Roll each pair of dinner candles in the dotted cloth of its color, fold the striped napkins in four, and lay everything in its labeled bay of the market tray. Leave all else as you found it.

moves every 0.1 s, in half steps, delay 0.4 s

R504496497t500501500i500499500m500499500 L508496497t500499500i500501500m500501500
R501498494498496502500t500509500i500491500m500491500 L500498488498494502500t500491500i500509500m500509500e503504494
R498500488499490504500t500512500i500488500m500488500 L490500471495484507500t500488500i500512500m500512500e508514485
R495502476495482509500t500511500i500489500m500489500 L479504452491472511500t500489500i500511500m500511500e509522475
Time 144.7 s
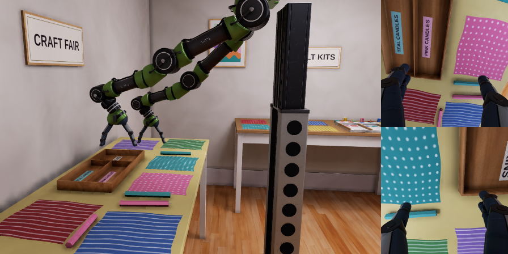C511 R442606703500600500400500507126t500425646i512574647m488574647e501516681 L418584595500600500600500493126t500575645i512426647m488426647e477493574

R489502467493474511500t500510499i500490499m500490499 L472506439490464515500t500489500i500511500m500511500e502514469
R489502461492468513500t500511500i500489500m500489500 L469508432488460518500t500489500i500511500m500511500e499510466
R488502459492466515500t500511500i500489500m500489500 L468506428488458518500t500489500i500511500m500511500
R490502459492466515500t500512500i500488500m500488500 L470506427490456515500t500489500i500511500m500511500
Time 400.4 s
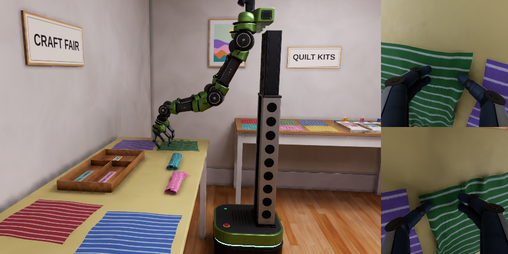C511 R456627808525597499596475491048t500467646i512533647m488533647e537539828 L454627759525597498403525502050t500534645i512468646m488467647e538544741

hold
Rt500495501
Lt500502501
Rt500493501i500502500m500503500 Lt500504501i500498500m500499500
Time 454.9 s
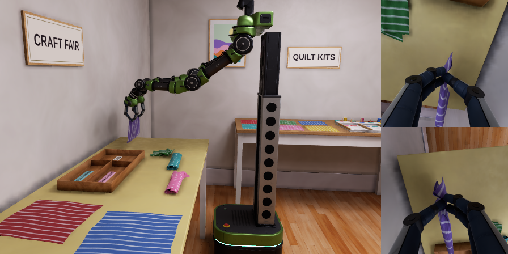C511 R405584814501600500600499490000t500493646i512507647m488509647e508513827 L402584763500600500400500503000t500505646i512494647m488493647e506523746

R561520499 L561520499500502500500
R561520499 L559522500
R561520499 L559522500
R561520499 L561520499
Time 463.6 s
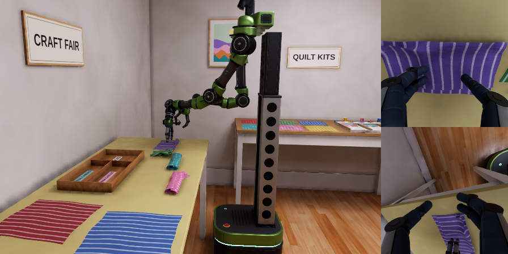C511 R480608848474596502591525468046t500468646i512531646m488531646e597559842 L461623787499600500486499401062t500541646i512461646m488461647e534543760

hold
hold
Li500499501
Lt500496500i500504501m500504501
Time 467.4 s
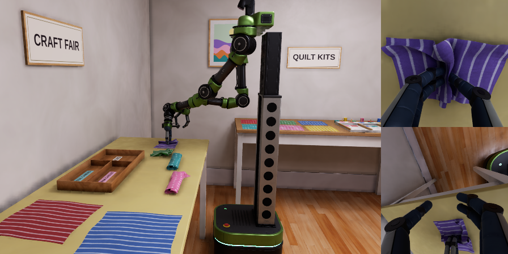C511 R480608848474596501591525468046t500468646i512531646m488531646e597559842 L460628790499600500491500400002t500514646i512494647m488495648e528538764

hold
hold
hold
hold
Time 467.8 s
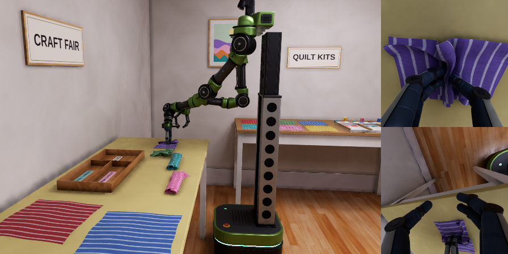C511 R480608848474596501591525468046t500468646i512531646m488531646e597559842 L460629789499600500491500400000t500511645i512495646m488496647e528538764

hold
L503490495
L503476493
L503454492500500502500
L503438490501502504500
L504430485501502506500
L501428482501502506500
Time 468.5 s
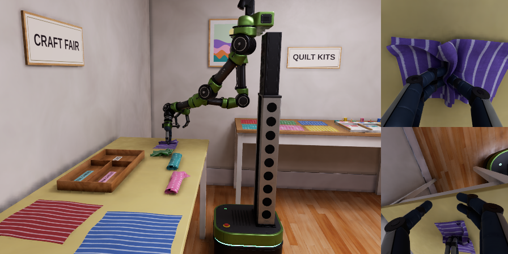C511 R480608848474596501591525468046t500468646i512531646m488531646e597559842 L460628789500600500491500400000t500511645i512496646m488497647e528538764

L501430476501502506500
L500434470499502506500
L499438462499502506500
L498440456499502506500
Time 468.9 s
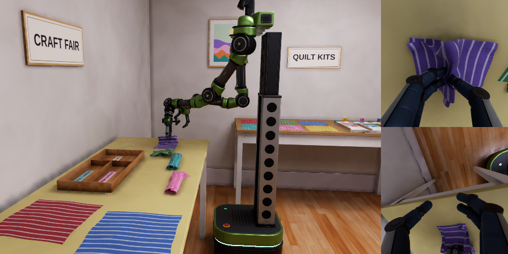C511 R480608848474596501591525468046t500468646i512531646m488531646e597559842 L460618788497600500490500400000t500511645i512496646m488498647e534543760

L497444452501502506500
L498448448501502508500
L498452442501500508500
L497460438499500506500
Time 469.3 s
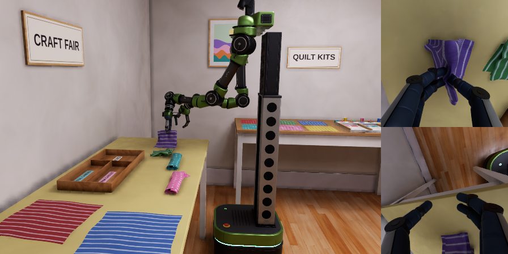C511 R480608848474596501591525468046t500468646i512531646m488531646e597559842 L459606782493600500489499401000t500511645i512496646m488498647e539547756

L496468434
L496476432
L496482430500498498500
L496488428
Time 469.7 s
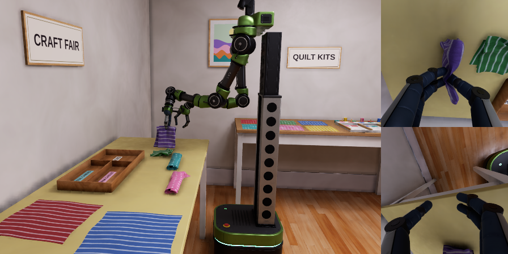C511 R480608848474596501591525468046t500468646i512531646m488531646e597559842 L458597772489599501488500401000t500511645i512496646m488498647e543551750

L496494428499498496500
L495496426500498498500
L495496426500498498500
L495498426500496498500
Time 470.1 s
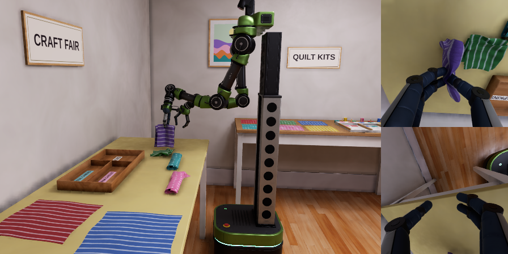C511 R480608848474596502591525468046t500468646i512531646m488531646e597559842 L457593760489599501489499401000t500511645i512496646m488498647e545552745

L496498428
R502498500 L496498428500498498500
L496498428500498498500
L496498428499498496500
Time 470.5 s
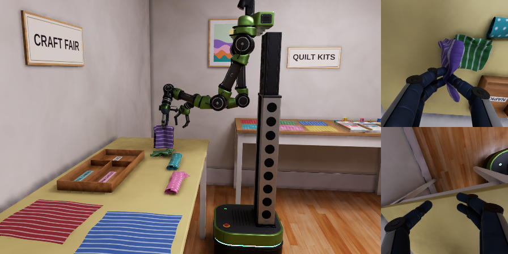C511 R480608848474596502591525468046t500468646i512531646m488531646e597559842 L456593749490600501490500401000t500511645i512496646m488498647e545553742

L498500428
L496498428498498498500
L496498432498498498500
L498498442500498498500
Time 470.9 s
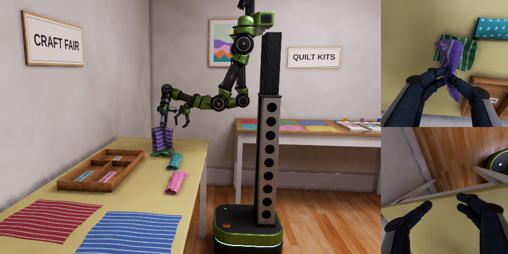C511 R480607848474596502591525468046t500468646i512531646m488531646e597559842 L455593734492600501491500400000t500511645i512496646m488498647e545553737

L498498456
L500500470
hold
L501498494498500500500
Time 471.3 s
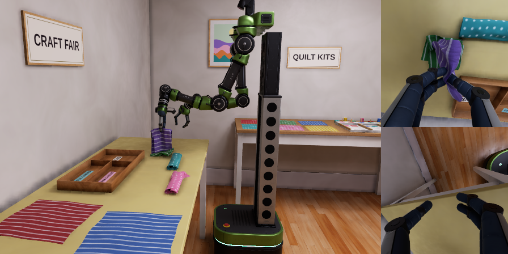C511 R480607848474596502591525468046t500468646i512531646m488531646e597559842 L454593724494600500492500400000t500511645i512496646m488498647e544553735

hold
hold
hold
hold
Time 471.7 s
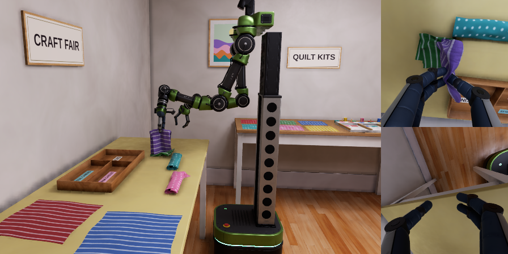C511 R480607848474596502591525468046t500468646i512531646m488531646e597559842 L454593719494600501493500400000t500511645i512496646m488498647e543553733

hold
hold
hold
hold
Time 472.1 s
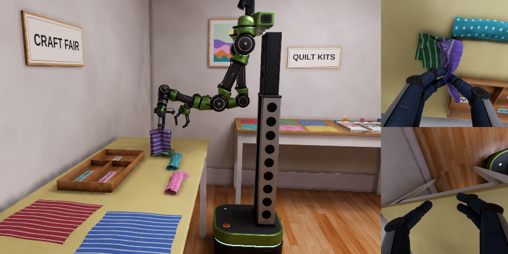C511 R480607848474596502591525468046t500468646i512531646m488531646e597559842 L454593719494600500493499400000t500511645i512496646m488498647e543553733

L503500492500500498500
L501502480
L499504466501500496500
L498506456501500494500
L497510450501498494500
L497514450501500494500
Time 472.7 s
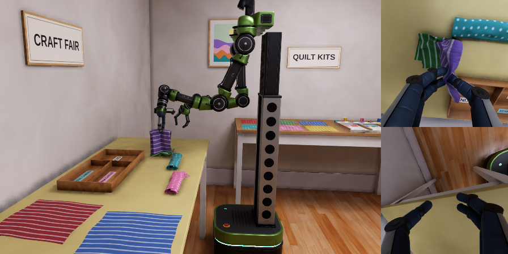C511 R480607848474596502591525468046t500468646i512531646m488531646e597559842 L454593718495600500493499400000t500511645i512496646m488498647e543553733

L499520450503500495500
L499526454508500497500
L500530456512500498500
L500534458512500500500
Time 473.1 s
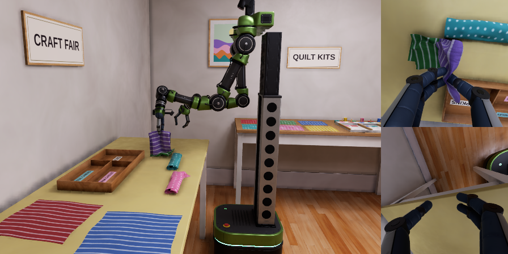C511 R480607848474596502591525468046t500468646i512531646m488531646e597559842 L453595709499600501493501400000t500511645i512496646m488498647e540551730

L498534460512500500500
L500536462512500500500
L499536462512500500500
L500538462514500500500
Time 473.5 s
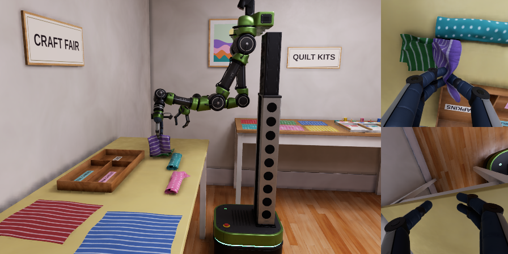C511 R480607848474596502591525468046t500468646i512531646m488531646e597559842 L452599702501600506493506400000t500511645i512496646m488498647e539551727

L499536462514500500500
L500536460514500500500
L500536460514500500500
L498534460516500500500
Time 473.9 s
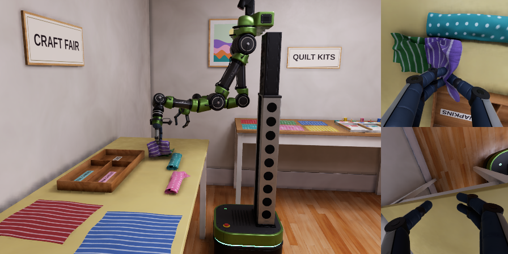C511 R480607848474596502591525468046t500468646i512531646m488531646e597559842 L452606696501599513493513401000t500511645i512496646m488498647e538550724

L498532460516500500500
L500532458516500500500
L500532456516500500500
L500530456516500500500
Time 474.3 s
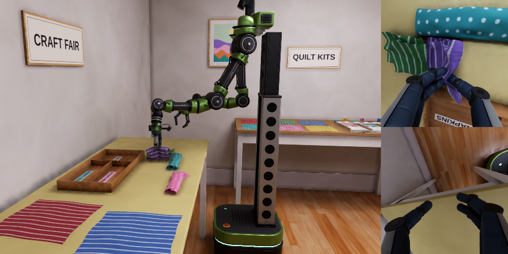C511 R480607848474596502591525468046t500468646i512531646m488531646e597559842 L452613689502597522493522403000t500511645i512496646m488498647e535548719

L499528454514500500500
L497524454514500500500
L498520456510500501500
L498514460508500499500
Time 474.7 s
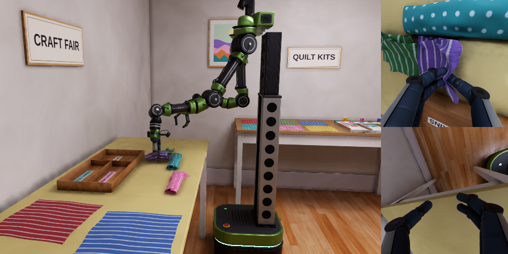C511 R480607848474596502591525468046t500468646i512531646m488531646e597559842 L451619681502595532493532406000t500511645i512496646m488498647e531544713

L500510470506498499500
L501504482
L503500492
hold
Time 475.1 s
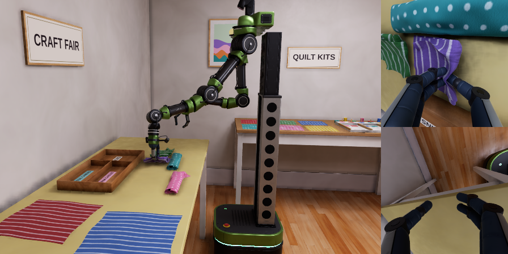C511 R480607848474596502591525468046t500468646i512531646m488531646e597559842 L450624674503592540493540409000t500511645i512496646m488498647e524537705

hold
hold
L502498502
hold
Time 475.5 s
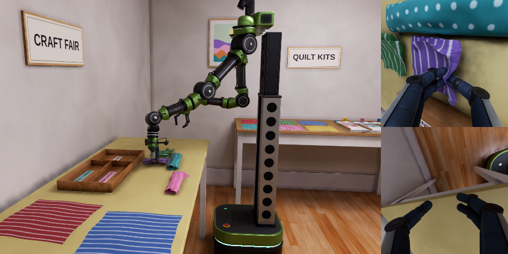C511 R480607848474596502591525468046t500468646i512531646m488531646e597559842 L450625670503591542494542410000t500511645i512496646m488498647e520532700

Lt500491496i500506497m500506497
L502496500t500503499i500493500m500492500
L502494500t500516500i500478500m500479500
L502494498t500521501i500477501m500477500
L503492495t500519501i500478500m500477500
L503488492t500510500i500488500m500486500
L502486488
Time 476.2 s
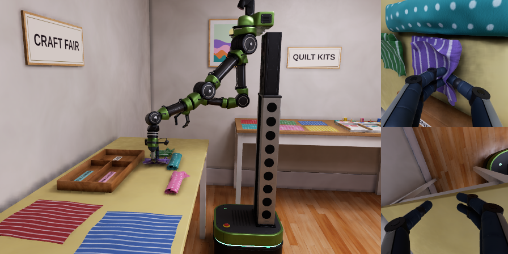C511 R480607848474596502591525468046t500468646i512531646m488531646e597559842 L450625670503591542494542409006t500514644i512490646m488492646e520531700

L500484486t500501500
L500484486
L500482486
L502482486
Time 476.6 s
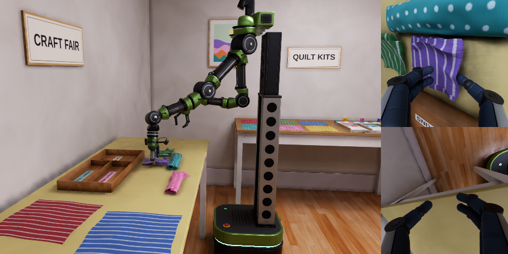C511 R480607848474596502591525468046t500468646i512531646m488531646e597559842 L450624669503591542494542409044t500532645i512470646m488471647e520531699

L502482488
L503482490
L503480492
L503478493
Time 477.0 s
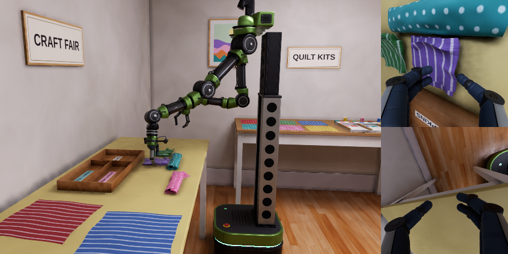C511 R480607848474596502591525468046t500468646i512531646m488531646e597559842 L450621666503591542494542409046t500532645i512469646m488469647e519530698

L503478495
L501476496
L501476496
L502478498
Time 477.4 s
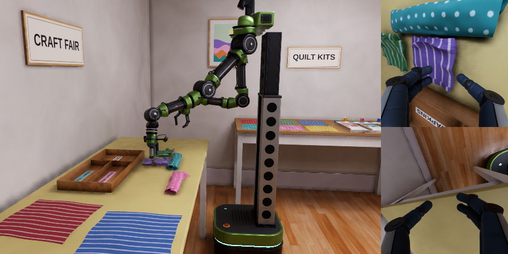C511 R480607848474596502591525468046t500468646i512531646m488531646e597559842 L450618664503591542494542409046t500532645i512469646m488469647e519530697

L502480498
L502484500
L502486500
hold
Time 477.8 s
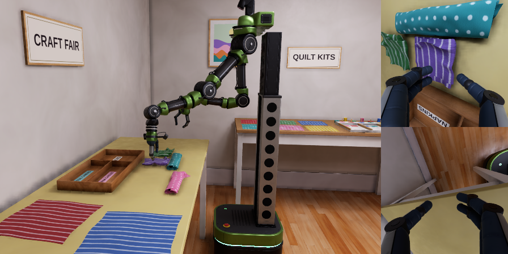C511 R480607848474596502591525468046t500468646i512531646m488531646e597559842 L450615663503591542494542409046t500532645i512469646m488469647e520531697

hold
hold
hold
hold
